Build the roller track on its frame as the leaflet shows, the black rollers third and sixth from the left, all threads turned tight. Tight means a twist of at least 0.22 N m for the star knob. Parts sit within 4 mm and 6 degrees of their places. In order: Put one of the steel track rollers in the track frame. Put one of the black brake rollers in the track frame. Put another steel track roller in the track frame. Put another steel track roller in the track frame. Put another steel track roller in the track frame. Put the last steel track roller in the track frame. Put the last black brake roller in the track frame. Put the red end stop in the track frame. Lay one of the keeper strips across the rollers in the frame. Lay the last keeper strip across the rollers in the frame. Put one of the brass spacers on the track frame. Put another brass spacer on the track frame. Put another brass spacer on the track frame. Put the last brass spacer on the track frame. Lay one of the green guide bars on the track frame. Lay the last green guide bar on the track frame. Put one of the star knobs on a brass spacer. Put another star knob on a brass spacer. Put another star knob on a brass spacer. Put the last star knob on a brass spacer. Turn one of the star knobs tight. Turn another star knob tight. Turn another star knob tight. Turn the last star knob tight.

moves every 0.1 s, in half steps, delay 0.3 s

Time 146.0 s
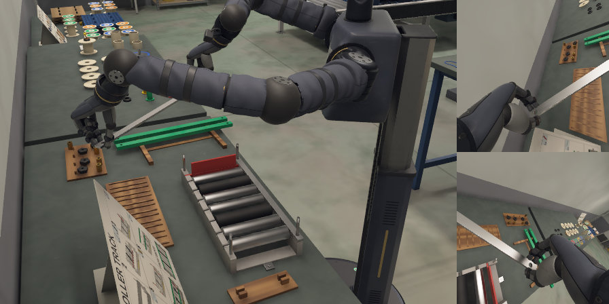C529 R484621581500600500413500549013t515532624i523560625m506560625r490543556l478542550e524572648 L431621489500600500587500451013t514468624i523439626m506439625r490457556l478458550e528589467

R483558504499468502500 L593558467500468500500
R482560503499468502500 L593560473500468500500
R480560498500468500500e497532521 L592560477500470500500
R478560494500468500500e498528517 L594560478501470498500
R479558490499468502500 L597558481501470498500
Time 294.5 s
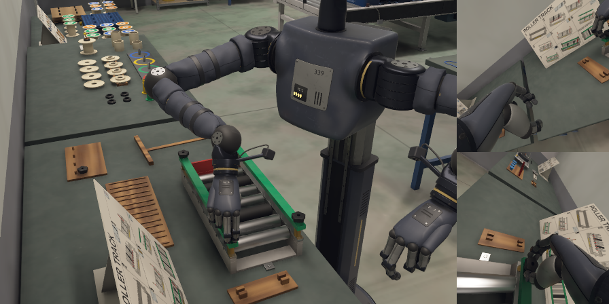C529 R504676473498600500489499401027t514526624i524568625m506569625r490543556l478542551e457615562 L582648412500600500588500547032t515477624i523430625m506429625r490459566l479460560e672601463

R500502500502598501500
R502502501502592501500e560526438
R502502501502576501500
R500502503502554501500e537504464
R500500503502528501500
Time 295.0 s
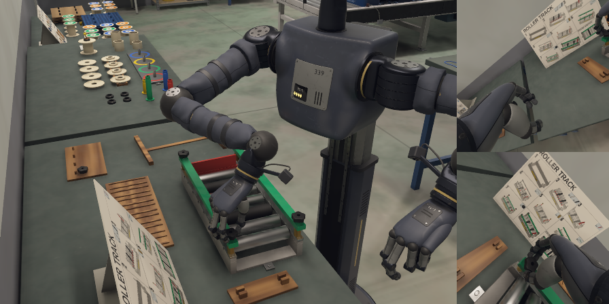C529 R504676473499600501412499453027t515526624i524568625m506568625r490543556l478542551e472626544 L582648412500600500588500547032t515477624i523430625m506429625r490459566l479460560e672601463

hold
hold
Rt501509498i499494499m500495499
Rt500504499i500497499m500498499
Rt500499500i500501500m500501500
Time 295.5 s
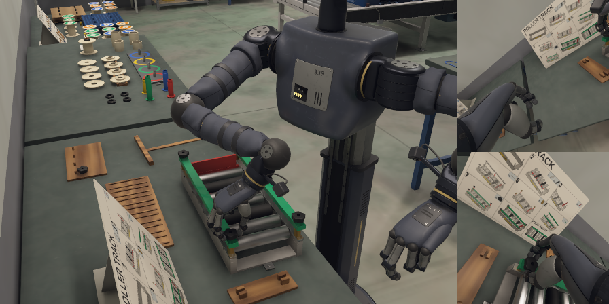C529 R504676473498600502403499476027t515526624i524568625m506568625r490543556l478542551e477626539 L582648412500600500588500547032t515477624i523430625m506429625r490459566l479460560e672601463

Rt500498500i500502500m500502500
Rt500497500i499503500m500503500
Rt500496500i500504500m500504500
Rt500495500i500505500m500504500r500499504l501498502
R500500500i500503500m500502500l500499503
Rt500498500r500498507l501498506
Rl500499504
Rr500500503
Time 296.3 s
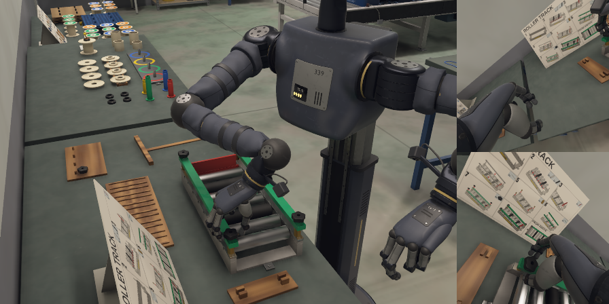C529 R504677473498600502403499476039t515520624i524574626m506574625r490542558l478541552e477626539 L582648412500600500588500547032t515477624i523430625m506429625r490459566l479460560e672601463

Rr500500502l500500502
Rr500500502
hold
Rr500500502l500500501
R500498500m500501500
R496482502e493482499
R490460505l501500501e483456498
R467460519500496500500r500499500e461432514
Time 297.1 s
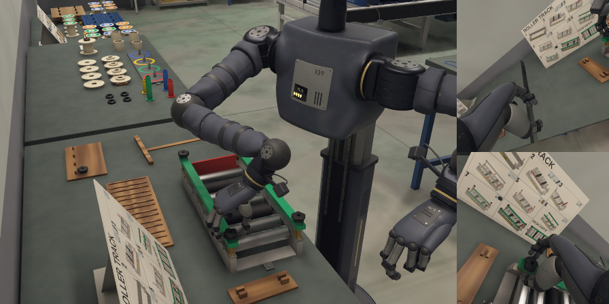C529 R504677473498600502403499476040t515519624i524575626m506574625r490541565l478540558e477626539 L582648412500600500588500547032t515477624i523430625m506429625r490459566l479460560e672601463

R440474535500492500500l501499501e442440542
R411486550501492498500
R392496560500490497500
R385498564498488499500e431484612
R384500566500488500500e441478616
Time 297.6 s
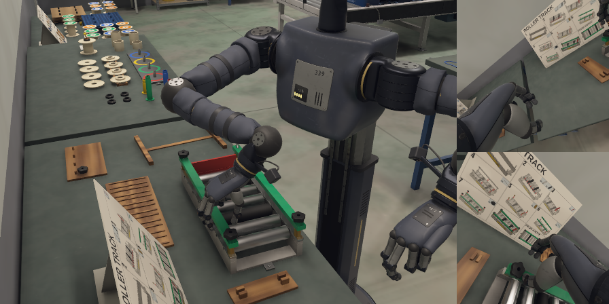C529 R497669477498600502404498473041t515519624i524575626m506575625r490540566l479539560e469615543 L582648412500600500588500547032t515477624i523430625m506429625r490459566l479460560e672601463

R385500564500488500500e454484616
R387500563500488500500e465496619
R387498563500488500500e475498619
R385500567500488500500e486492610
R387500568e493484603
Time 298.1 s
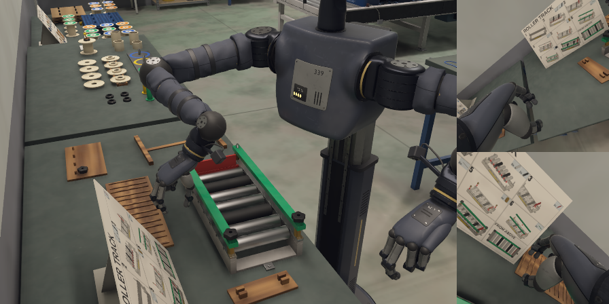C529 R466669494499600501407499463041t515519624i524575626m506575625r490540566l479539560e452610573 L582648412500600500588500547032t515477624i523430625m506429625r490459566l479460560e672601463

R390500571
R394498575500508500500
R399500582500516500500
R402500587499524502500e510488565
R406500593499532502500
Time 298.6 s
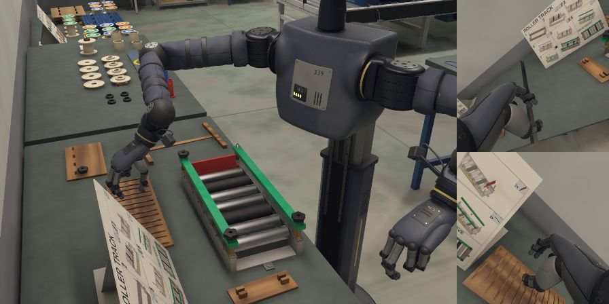C529 R436669512499600501410500456041t515519624i524575626m506575625r490540566l479539560e448608602 L582648412500600500588500547032t515477624i523430625m506429625r490459566l479460560e672601463

R414498598498544499500
R420500603500554500500
R429500603500562500500
R439500603500568500500e505496518
R450500600502570501500e504494511
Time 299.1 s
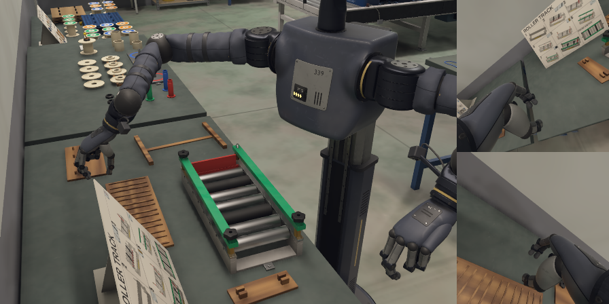C529 R409669536500600501402500481041t515519624i524575626m506575625r490540566l479539560e451606619 L582648412500600500588500547032t515477624i523430625m506429625r490459566l479460560e672601463

R455500597502570501500e500496503
R458500593500570500500
R458500591500570500500
R461512590500570500500
R461528590502568501500
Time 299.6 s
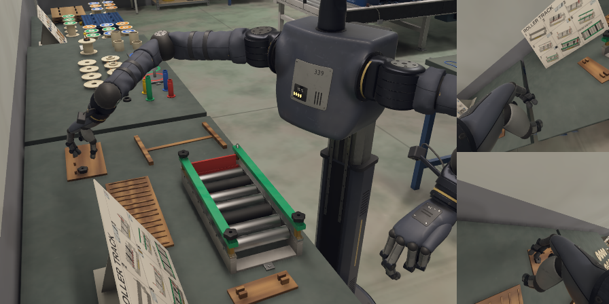C529 R393669563500600500409500542041t515519624i524575626m506575625r490540566l479539560e452606624 L582648412500600500588500547032t515477624i523430625m506429625r490459566l479460560e672601463

R467558574502556501500
R475588553500540500500
R486588528500522500500
R495566512502508501500e499522477
R500536503
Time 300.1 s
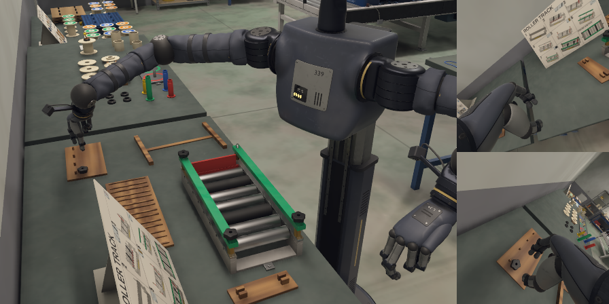C529 R383675587500600500451500587041t515519624i524575626m506575625r490540566l479539560e451609620 L582648412500600500588500547032t515477624i523430625m506429625r490459566l479460560e672601463

hold
R501500498500500500500
hold
R498502499
R497516497500502500500
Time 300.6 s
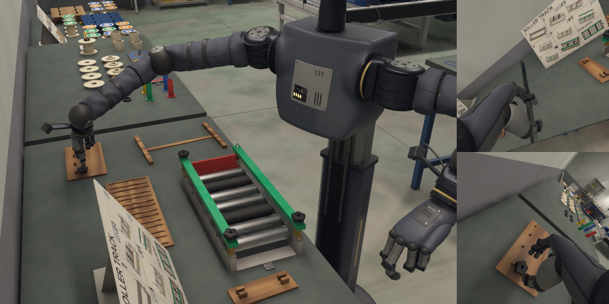C529 R381690591500600500461500592041t515519624i524575626m506575625r490540566l479539560e451615615 L582648412500600500588500547032t515477624i523430625m506429625r490459566l479460560e672601463

R497532495500504500500
R497542495500504500500
R498542499
R500528500
hold
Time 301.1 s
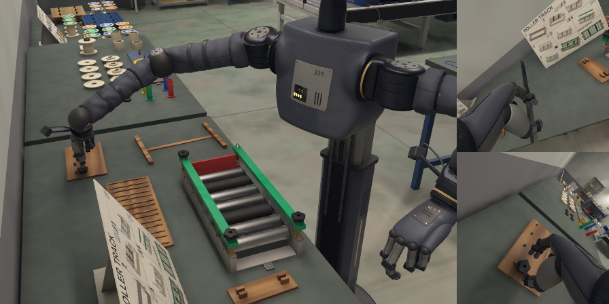C529 R380694591500600500462500593041t515519624i524575626m506575625r490540566l479539560e451617612 L582648412500600500588500547032t515477624i523430625m506429625r490459566l479460560e672601463

hold
Rt500503500i500497500m500497500
Rt500505500i500494500m500495500
Rt500505500m500495500
Rt500505500i500494500m500495500
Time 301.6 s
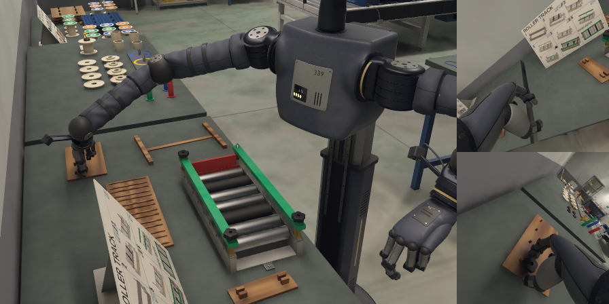C529 R380700590500600500463500593041t515519624i524575626m506575625r490540566l479539560e451620609 L582648412500600500588500547032t515477624i523430625m506429625r490459566l479460560e672601463

Rt500504500i500494500m500495500
Rt500499500i500499500m500495500
Rt500503499i499498499m500499499
Rt500508498i499497499m500498499r500501499l500501499
Rt501511498i499496499r500500497l500500497
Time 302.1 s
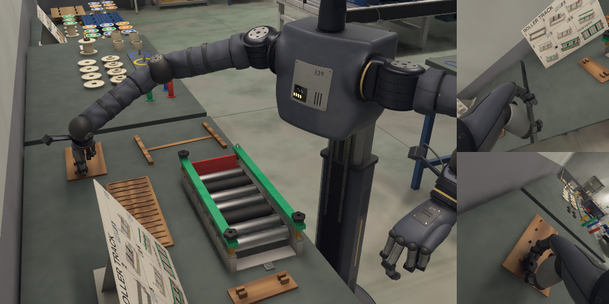C529 R380700590500600500463500593030t515524625i524568626m506569626r490540566l479539560e451620609 L582648412500600500588500547032t515477624i523430625m506429625r490459566l479460560e672601463

R500484500m500497499
R500464500i500495499r500500497l501500497
R500434503r500500497l501501497
R500408500r500500497
R500396500m500496499r500500497l500500498e499452528
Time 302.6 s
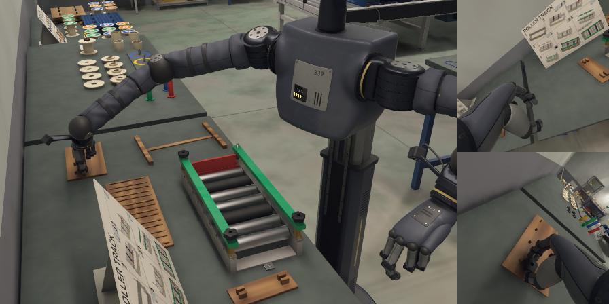C529 R380699590500600500463500593028t515525624i524568626m506568625r490540564l479539557e451620610 L582648412500600500588500547032t515477624i523430625m506429625r490459566l479460560e672601463

R500400500t501510498i499494499r500500497l500500498e498454520
R500420500t501511497m500495498l500500498
R500444500i499493498r500501498l500501498
R500470500
Rt501511498r499501499l500501499
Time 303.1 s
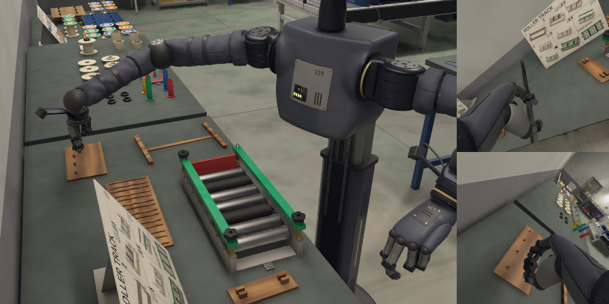C529 R380675590500600500463500593028t515525624i524567626m506568625r491540560l479540554e451609617 L582648412500600500588500547032t515477624i523430625m506429625r490459566l479460560e672601463

hold
Rr499501499l500501499
hold
hold
Ri498494499r500502499 B499500498
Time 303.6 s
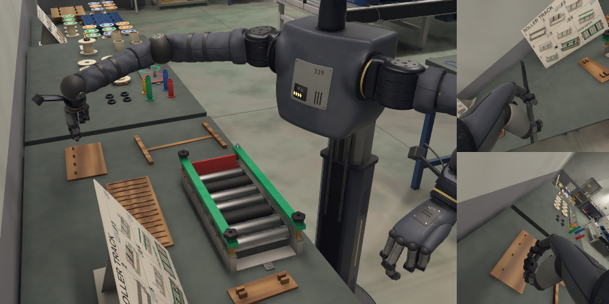C529 R380667590500600500463500593027t515525624i524567625m506568625r490541557l479541552e451607618 L582648412500600500588500547032t515477624i523430625m506429625r490459566l479460560e672601463

B495500489
B489500475
R502498507 L500498503 B482501460
R504498511 L500496506 B477501448
B473502438
L500498503 B469502432
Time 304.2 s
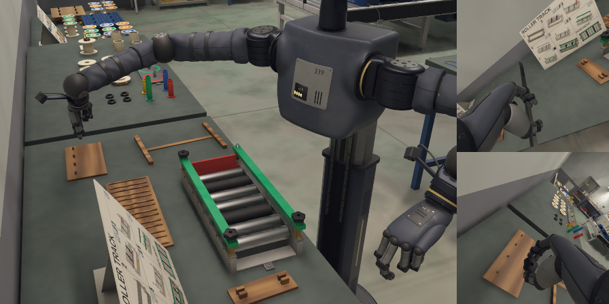C529 R382668598500600501466500594027t515525624i524567626m506568625r490543556l478542551e454607624 L578648413500600500590500544032t515477624i523430625m506429625r490459566l479460560e670601462

R502498501 B467502428
B467502428
B469502430
B471502436
B475502445
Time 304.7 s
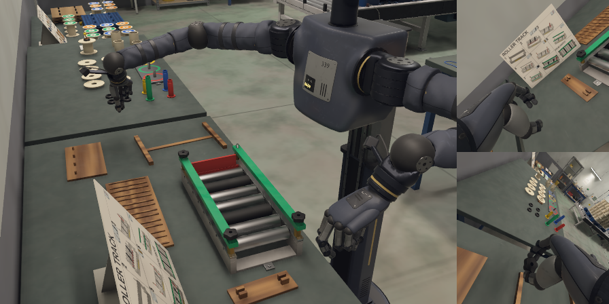C529 R408668653500600500489500599027t515525624i524567626m506568625r490543556l478542551e483607661 L554648427500600500598500522032t515477624i523430625m506429625r490459566l479460560e655601453

R498500496 B480501456
R497500495 L500502497 B486501470
B492500484
R494500495 L501502496
hold
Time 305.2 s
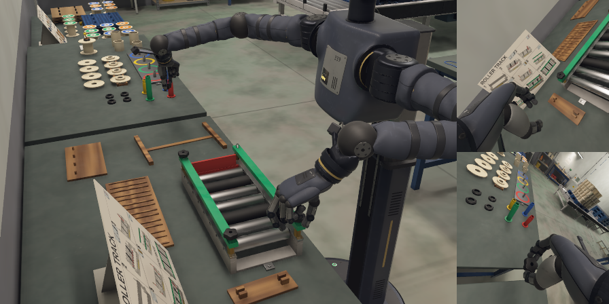C529 R444667699500600500512500599027t515525624i524567626m506568625r490543556l478542551e519607690 L535647446500600500600500499032t515477624i523430625m506429625r490459566l479460560e639601448

hold
R502500501
hold
hold
hold
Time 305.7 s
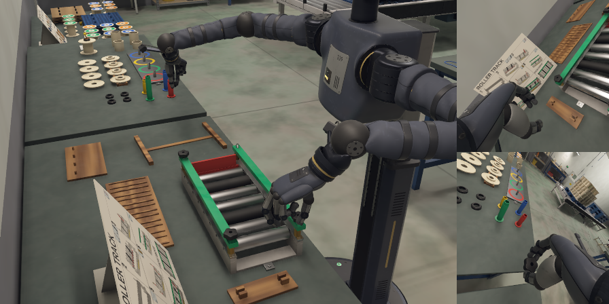C529 R448667703500600500514500599027t515525624i524567626m506568625r490543556l478542551e524607692 L534648448500600500600500496032t515477624i523430625m506429625r490459566l479460560e638601447

hold
R509500484500480500500
R518500468500458500500
R527498454500442500500
R530498447500432500500
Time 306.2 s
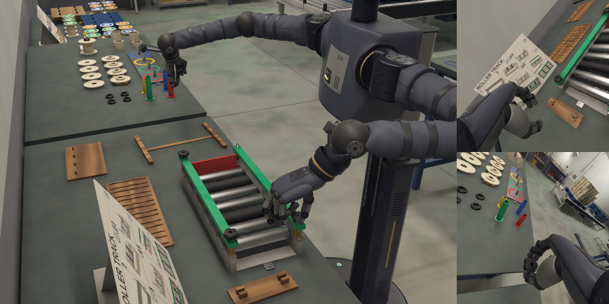C529 R449667703500600500513500599027t515525624i524567626m506568625r490543556l478542551e525606694 L534648448500600500600500496032t515477624i523430625m506429625r490459566l479460560e637601447

R532500443500428500500
R531500440498426499500
R531500440498426499500
R532500443497426500500
R532500443497426500500
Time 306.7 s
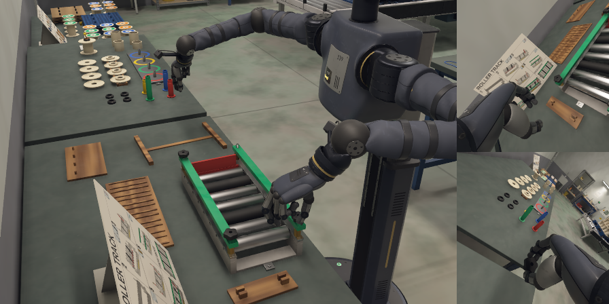C529 R455667691500600501461499592027t515525624i524567626m506568625r490543556l478542551e537605703 L534648448500600500600500496032t515477624i523430625m506429625r490459566l479460560e637601447

R532498443500426500500
R530500441500426500500
R530500441497426500500
R530500441497426500500
R532498443498426499500
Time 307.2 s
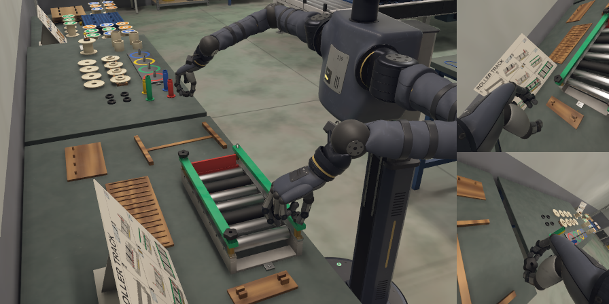C529 R464667675500600501411500545027t515525624i524567626m506568625r490543556l478542551e551603710 L534648448500600500600500496032t515477624i523430625m506429625r490459566l479460560e637601447

R532498443498426499500
R530500441497426500500
R529500443497426500500
R529500443498426499500
R527500441498426499500
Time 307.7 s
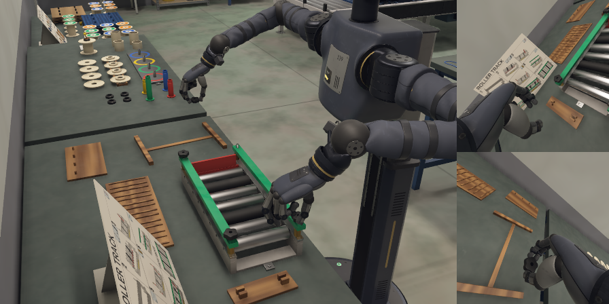C529 R474667657500600501405500470027t515525624i524567626m506568625r490543556l478542551e559601713 L534648448500600500600500496032t515477624i523430625m506429625r490459566l479460560e637601447

R527500441498426499500
R529500440498426499500e459504486 Le501500498
R530500441498426499500e452502485
R530500441500426500500
R530500441500426500500t500511497i500493498m500496499
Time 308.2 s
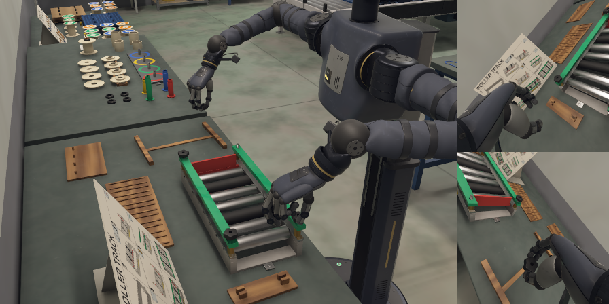C529 R481667643500600501440500420027t515525624i524567626m506568625r490543556l478542551e555603712 L534648448500600500600500496032t515477624i523430625m506429625r490459566l479460560e637601447

R531500440498424499500
R530500441498424499500
R532500443500426500500
R532500443500426500500
R530500441500426500500e431506442
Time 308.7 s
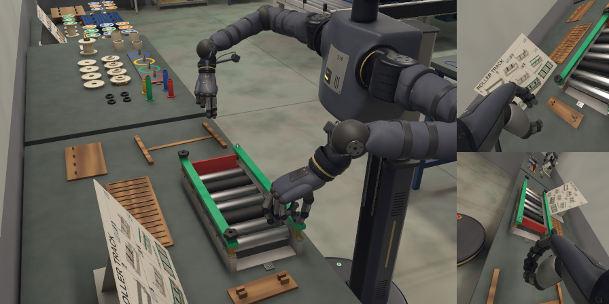C529 R490667627500600500507500400027t515525624i524567626m506568625r490543556l478542551e540605705 L534648448500600500600500496032t515477624i523430625m506429625r490459566l479460560e637601447

R531500440500426500500
R531500440501428498500
R531500440501428498500
R530500441500426500500e441502416
R532500443500426500500t502511498
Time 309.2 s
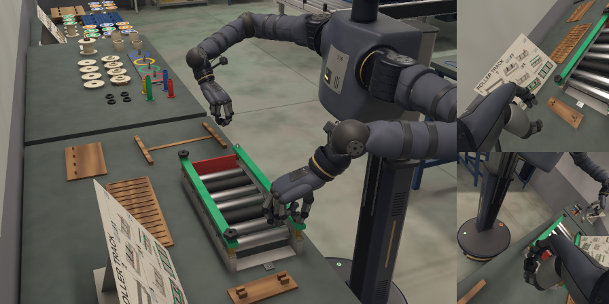C529 R499667611500600500570500428027t514525624i525566625m506568625r490543556l478542551e522608690 L534648448500600500600500496032t515477624i523430625m506429625r490459566l479460560e637601447

R532498443500428500500
R530500444500432500500
R523510459500448500500
R513520476500468500500
R505514491500486500500
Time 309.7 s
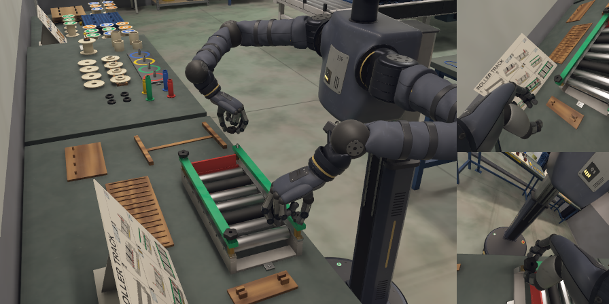C529 R507667595500600500599500490027t515525624i525566625m506568625r490543556l478542551e507610667 L534648448500600500600500496032t515477624i523430625m506429625r490459566l479460560e637602447

R503504500
R502500501
hold
hold
hold
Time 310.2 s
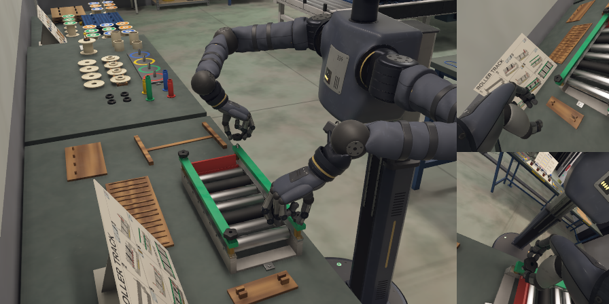C529 R511670589500600500598500517027t515525624i525566625m506568625r490543556l478542551e503612655 L534648448500600500600500496032t515477624i523430625m506429625r490459566l479460560e637602447

R497510500498500499500
R497520500497500497500t503512498i498494498e500506494
R498522499
R500518500
R500510500
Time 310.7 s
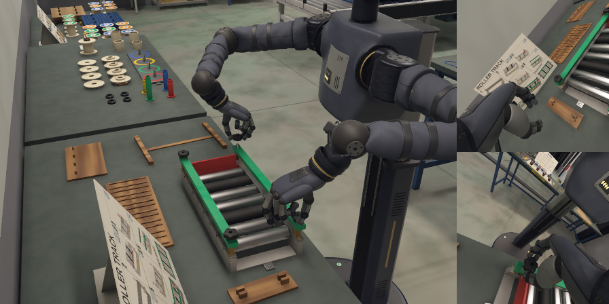C529 R511671589501600500599500517027t515525624i525566625m506568625r490543556l478542551e503612656 L534648448500600500600500496032t515477624i523430625m506429625r490459566l479460560e637602447

hold
Rt500511497
hold
hold
R502506501
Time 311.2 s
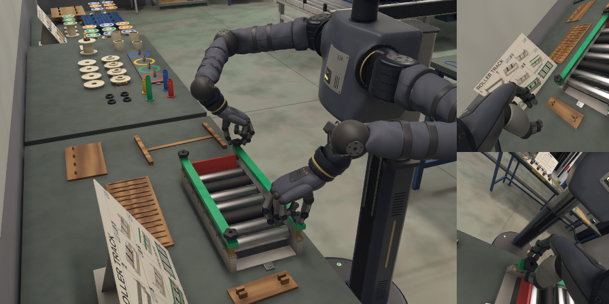C529 R510675588501600499599499517027t516525625i524567625m506568625r490543556l478542551e503614655 L534648448500600500600500496032t515477624i523430625m506429625r490459566l479460560e637601447

R503510500500502500500
R501508498500510500500
R500502500500522500500
R502500501500544500500
R502500501500566500500e519500554
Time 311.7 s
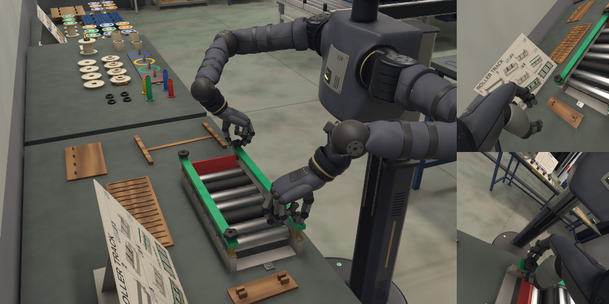C529 R511676588501600499599499517027t516525624i524567625m506568625r490543556l478542551e503614655 L534648448500600500600500496032t515477624i523430625m506429625r490459566l479460560e637601447

R502502501500586500500
R502502501500600500500
R502500501500606500500e547494589
R500502500499604502500
R500502500497598500500
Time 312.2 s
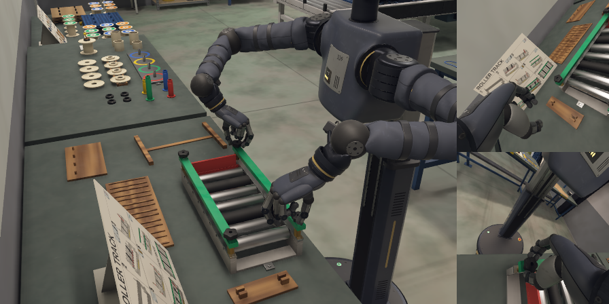C529 R511676588501600499595499468027t515525624i524567625m506568625r490543556l478542551e508615667 L534648448500600500600500496032t515477624i523430625m506429625r490459566l479460560e637601447

R500502500499590502500e539484556
R500502500500584500500
R500502500500580500500e527504529
R502502501500576500500e531536525
R502502501500580500500e533568513
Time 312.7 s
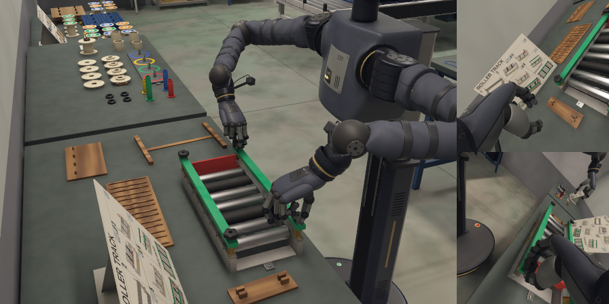C529 R511676588499600499531500405027t515525624i524567625m506568625r490543556l478542551e519612686 L534648448500600500600500496032t515477624i523430625m506429625r490459566l479460560e637601447

R500502500500586500500e531590498
R500502500500584500500e523592483
R500502500500574500500
R499500502500554500500
R499500502502528501500
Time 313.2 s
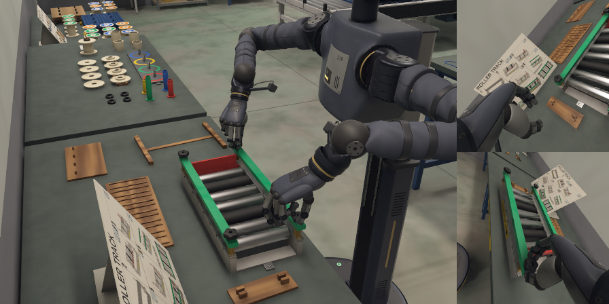C529 R511676588499600500458499409027t514525624i524567625m506568625r490543556l478542551e527624691 L534648448500600500600500496032t515477624i523430625m506429625r490459566l479460560e637601447

hold
hold
Rt502509498i499494499
Rt501504499i500497499m500498499
Rt500499500i500501500m500501500
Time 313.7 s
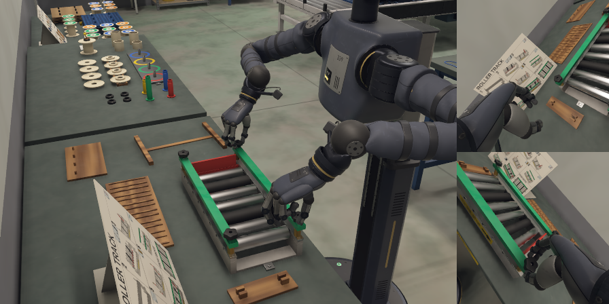C529 R511676588498600500425498433027t515525624i524567625m506568625r490543556l478542551e528634686 L534648448500600500600500496032t515477624i523430625m506429625r490459566l479460560e637602447

Rt500498500i500502500m500502500
Rt500497500i500503500m500503500
Rt500496500i500504500m500504500
Rm500504500
Ri499503500r500499502l500499501
Rr500500504l501497503
